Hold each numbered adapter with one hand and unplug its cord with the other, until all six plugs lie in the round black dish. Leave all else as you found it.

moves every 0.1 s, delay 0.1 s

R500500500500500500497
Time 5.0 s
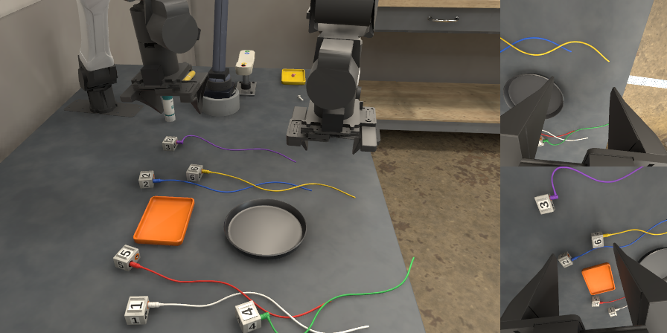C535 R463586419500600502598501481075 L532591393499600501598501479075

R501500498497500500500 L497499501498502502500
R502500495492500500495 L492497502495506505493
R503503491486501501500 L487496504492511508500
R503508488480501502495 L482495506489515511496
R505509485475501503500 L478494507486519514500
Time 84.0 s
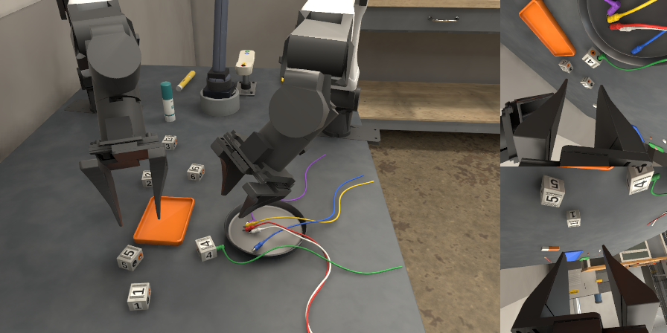C535 R462595351514577437597502524048 L492593363428568483556542429041

R538538531512486508500 L506482512521486517500
R535535528 L506480510520486518500
R528528522506496504500 L505479508519486518500
R521521515 L505478508519486518495
R512514508 L505478508519486518500
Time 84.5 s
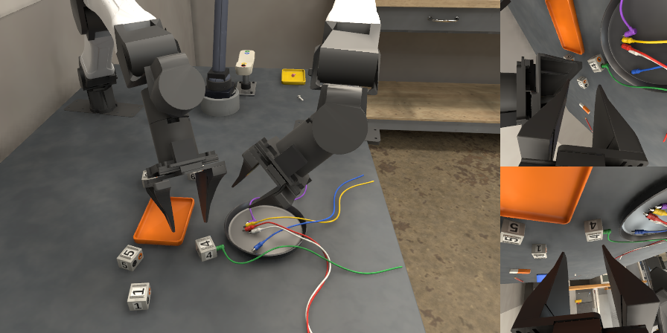C535 R476605360518584448592505539048 L496591366421559486558566452031

L505478508519486517500
L505479508519486517500
L506479507519487517496
L506479506518487517500
L507480505517487516500
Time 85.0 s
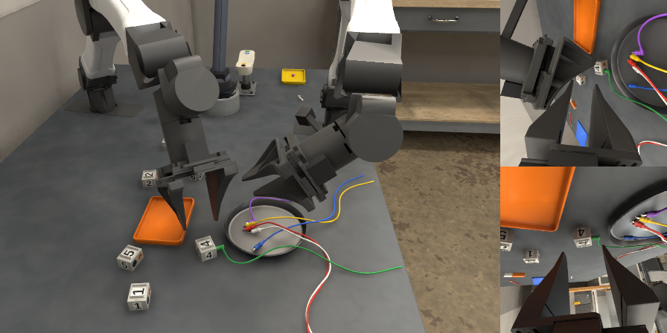C535 R478606362518584449592504539048 L499588368414550485552583480027

L506481505515489515500
L504481504513490513500
L503482503509492512500
L502484502507494509497
hold
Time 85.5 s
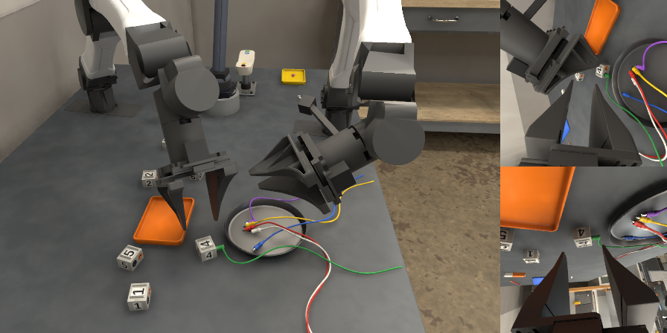C535 R478606362518584449592504539048 L502585370411541482542591502027

L500487500501498505500
hold
hold
hold
hold
hold
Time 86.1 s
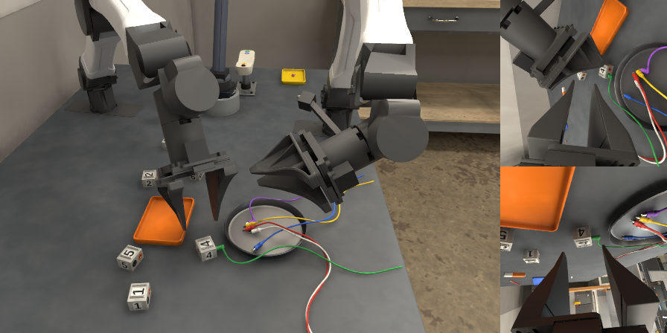C535 R478606362518584449592504539048 L502584369410539481539592506024

R500511496500504501500
R502515492500505500500
R502520490500506499500
R502524489
R501526490
R501524489
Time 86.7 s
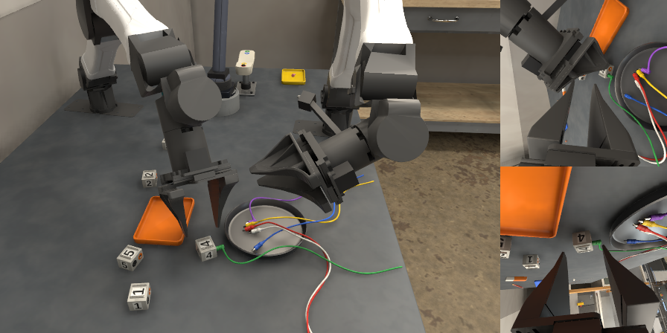C535 R479609361517584449593503536048 L502584369410539481539592506024

R501521490
R500519490
hold
hold
R498511494
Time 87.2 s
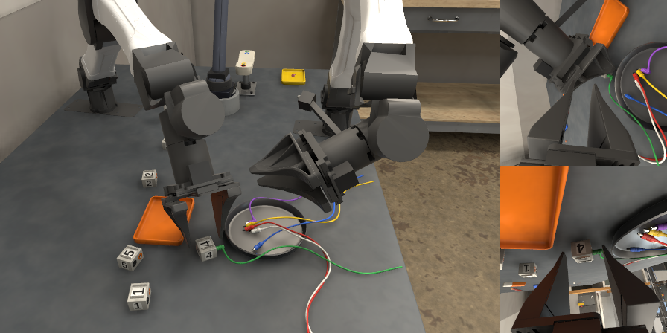C535 R480613359517584449593503536048 L502584369410539481539592506024

hold
R498509494500502500460
R498510495500502500460
R498510495500502500465
hold
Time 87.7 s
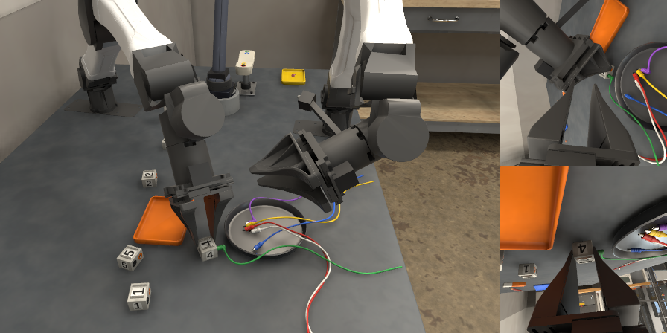C535 R480614359517584448593503535024 L502584369410539481539592506024

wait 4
R498508496500502501500
R496499498501502501500
R495486501502502501500
R497465504502501494500
R499448507501501486500
R498447513503501480500
R497446517503501476500 L499493503
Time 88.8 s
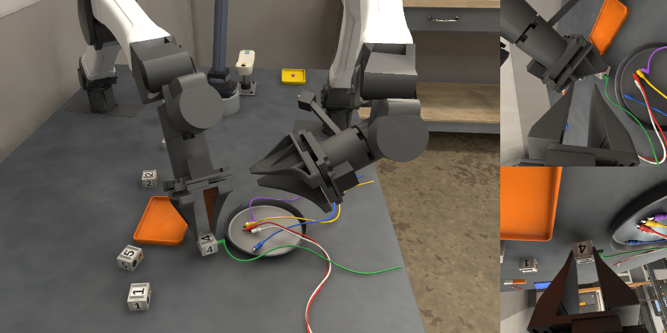C535 R480610359519584449594500535024 L502584369410539481539592506024

R498452517503501474500 L492495506498501501500
R503463515503501474500 L483497509499502501500
R506474512503500476500 L477502511499503500500
R509479509502499478500 L473507511500504500500
R509479507501499481500 L476511507500502499500
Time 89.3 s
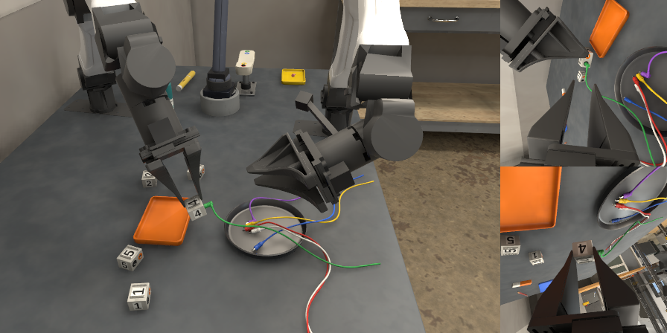C535 R476598366536581454592477532024 L499584371409539483538592507024

R509477504499499484500 L483513501501500499500
L490512497
R507477499
R506479498497500493500
hold
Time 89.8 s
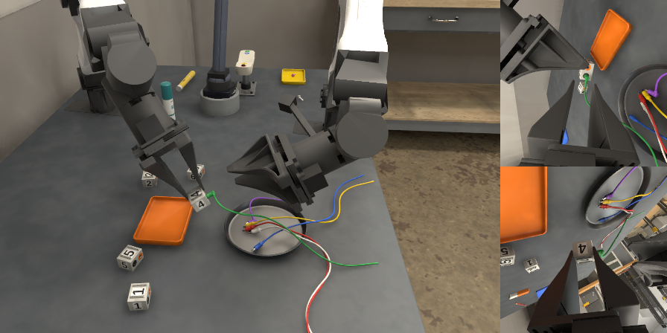C535 R477597368547577457588464531024 L492586373409538485538592505024

hold
L494512499501499499500
L490514497499499500500
L485517496498500501500
L482519494497499501500
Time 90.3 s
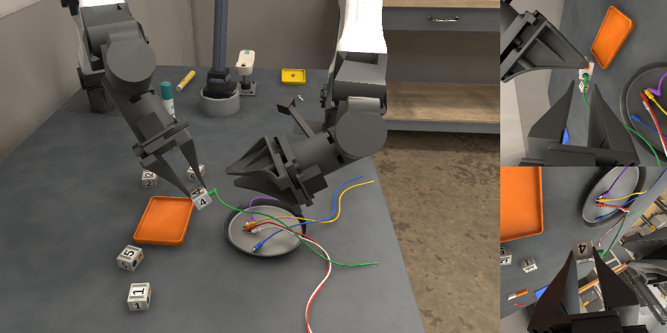C535 R478597368548577457588463531024 L491586372409538484538593504024

L481518492497499501500
L482516492
L485512492498498500500
L488509492498498500500
hold
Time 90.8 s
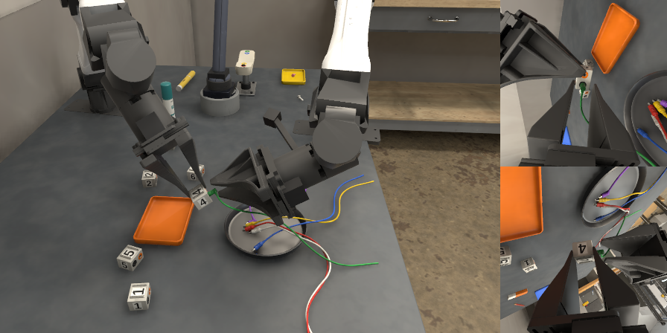C535 R478597368548577457588463531024 L485590371408536484536593501024

hold
hold
hold
hold
L498509499502499499476
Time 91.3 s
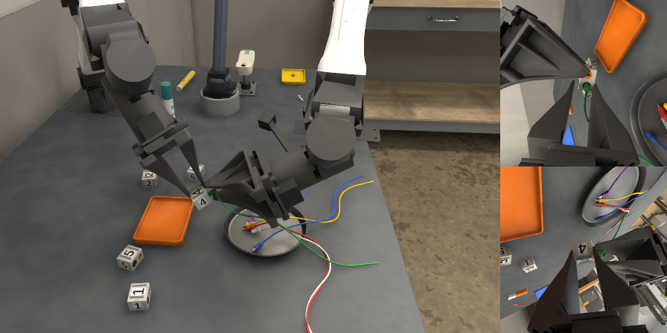C535 R478597368548577457588463531024 L484590370408535482535594499024

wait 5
R502488500 L499505501
R496496499499501500500 L502499503501500501500
R488507499501502503500 L507491504500501502500
R481518500503504507500 L511488507501501503500
R473528501505505510500 L514485510
R468532500506506512500 L517484512
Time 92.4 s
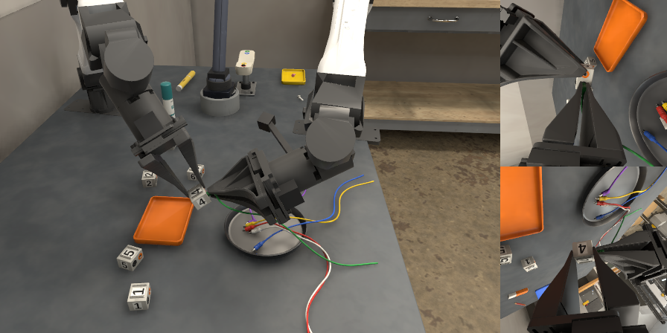C535 R477597368548577457588463531024 L485590369408535482536593500005

R463533499506508514500 L519482512501502504500
R460534499506509515500
R467531501506507513500 L509487509
R480525504505504510500 L503493510
hold
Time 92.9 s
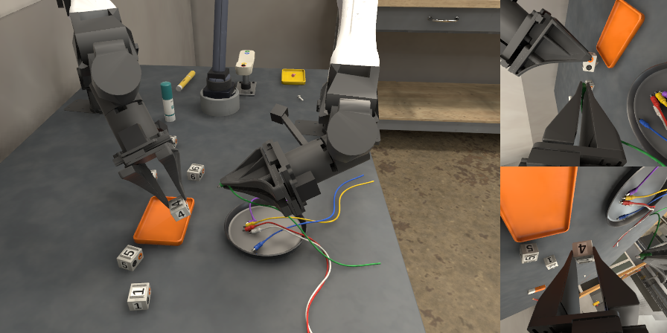C535 R469601367537581456593471524024 L489587370407533482534594500005

hold
hold
R501513502502498507500 L504497502500501498500
R509511499499496510500 L507499498501501495500
R516513495497493515500 L510502498502502492500
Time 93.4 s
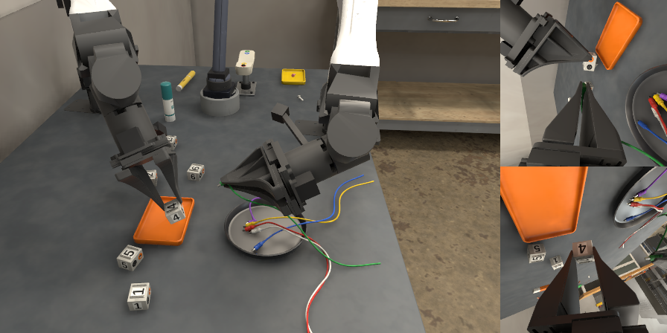C535 R468602367534583456594474523024 L490587371407534483534594501005

R523514492494491518500 L514504496503504489500
R524518491493491521500 L518508500505505486500
R519524490493492522500 L521515506508507483500
R513531487494494520500 L525524512510509479500
R507535484494496516500 L528531516512511477500
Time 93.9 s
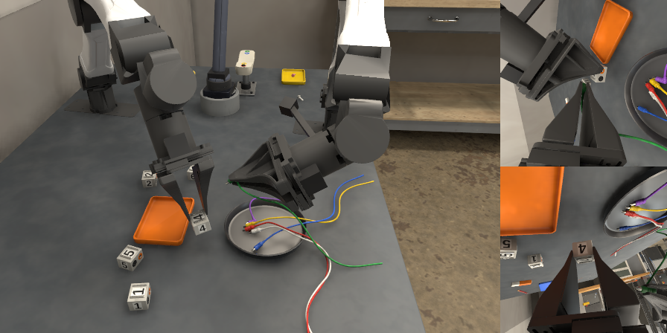C535 R479605363525584451594492534024 L493586369411543487544590499005

R501535485 L530538518512512476500
R497530488 L531543520512512477500
R497520488 L530544521511511478500
R499510489496500502524 L527541518509510481500
L523533513506509484500
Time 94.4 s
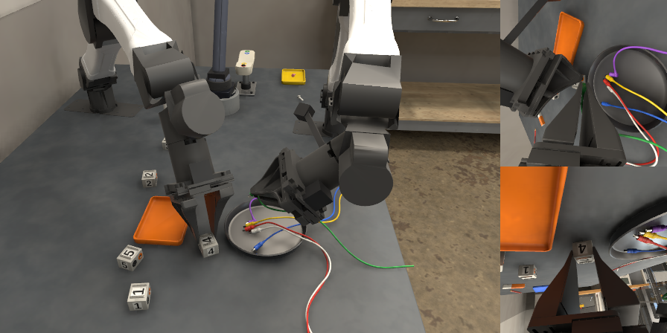C535 R480613360518584449593502536024 L501597373423563503563577502005

R499510493 L518525507504507487500
L514517503
R498508497500500502500 L510512501
R495493503 L507508500
R493476509500501502500
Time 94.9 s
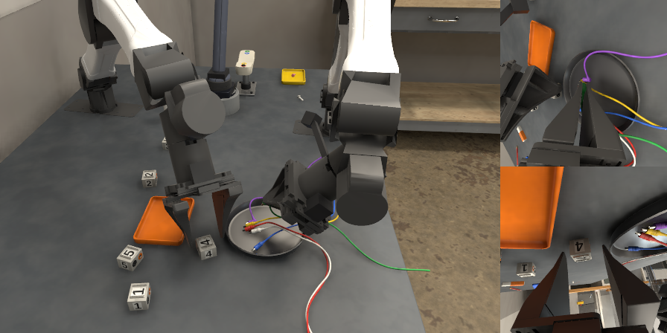C535 R480613359518583448593503536048 L505604376431571511572570500005

R493461512498500500500
R493448512494500499500
R495445509489499496500
R497453505485499495500
R499470501482498494500
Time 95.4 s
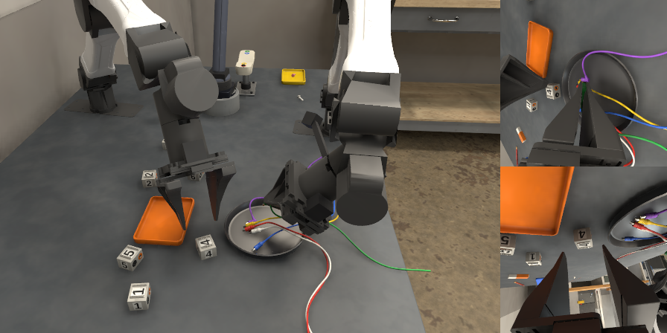C535 R478604363518582446593503536048 L506604376431572511572569500005

R502487496482497495500
R503494493482497495500
R505492490483498494500
R506485489483498494500
R508478488484499494500
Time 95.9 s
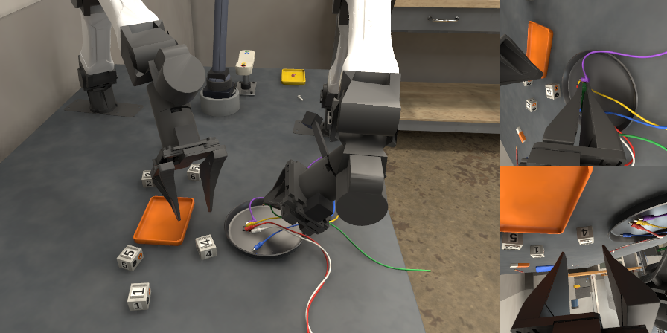C535 R476606366522575438592504538048 L506604376431572511572569500005

R508474488
hold
hold
hold
R505499495497502499500 L504514500
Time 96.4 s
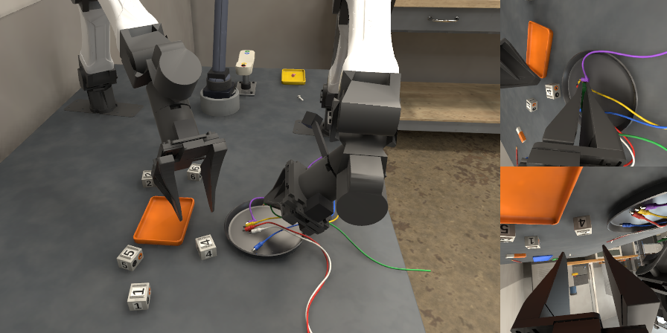C535 R477604364526568431592504538048 L506604376431572511572569500005

R507512494500505499500 L504522501
R508519491501507499500 L504529502
R509524488501508498500 L504534504501500498500
R508528487 L504532503500500498500
R505527488 L504527500
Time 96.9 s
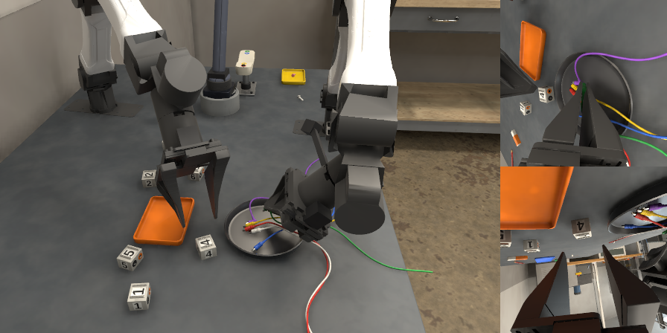C535 R479607362523568431594503534048 L506609377431572511572569501005

R505522488 L504520498
R505515487
R505509488
hold
R504501490
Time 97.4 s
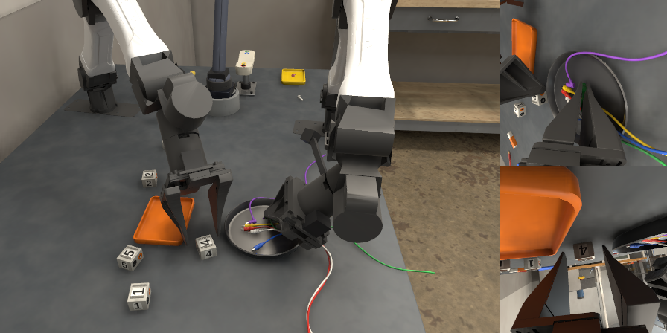C535 R479614361522570432595502532048 L506612377431572510572569499005

hold
hold
hold
hold
hold
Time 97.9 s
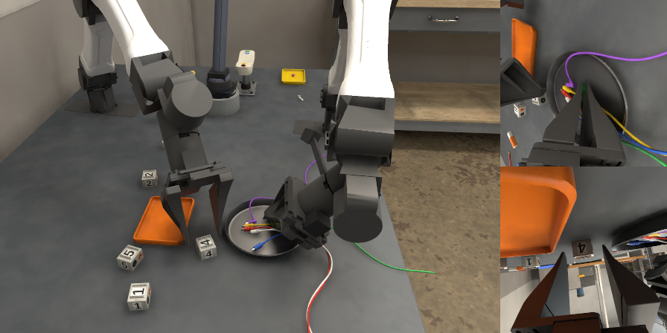C535 R480614360522569431595502532048 L506612377431572510572569499005

hold
hold
R500506495501501501491
R498509496503500502500
R497510496
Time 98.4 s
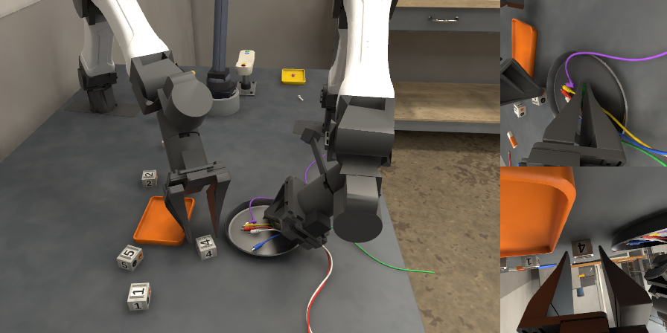C535 R480613359522569431595502532039 L506612377431572510572569499005

R496511499504500503461
hold
hold
hold
hold
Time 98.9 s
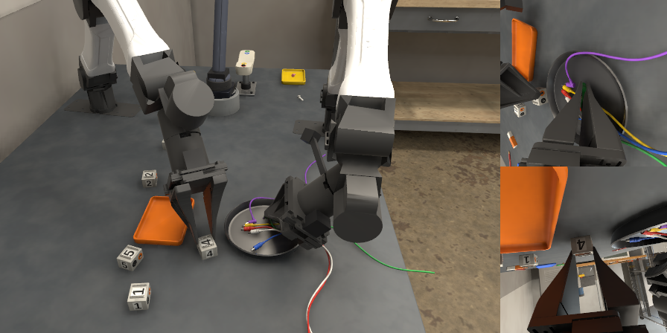C535 R480613358522569431595502532024 L506612377431572510572569499005

hold
hold
hold
R495510502
R495494508502500502500
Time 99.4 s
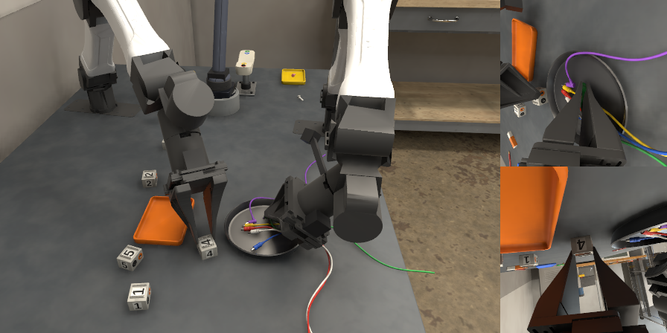C535 R480613358522569431595502532024 L506612377431572510572569499005

R496476513501501500500
R500458508500502496500
R504445499500503492500
R513456479500505488500
R522476461500507486500
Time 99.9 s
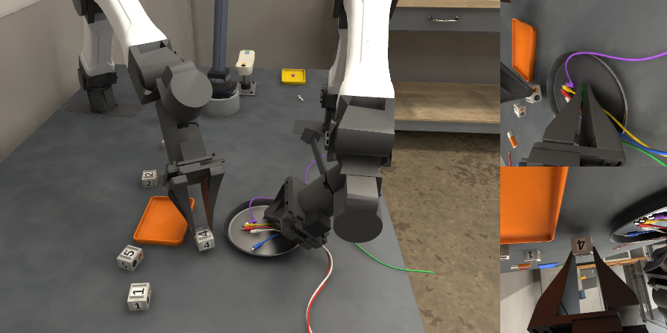C535 R480608360522570432595501531024 L506612377431572510572569499005

R526498451501507485500
R521529452505507487500
R514552464509506492500
R510556475
R509548483
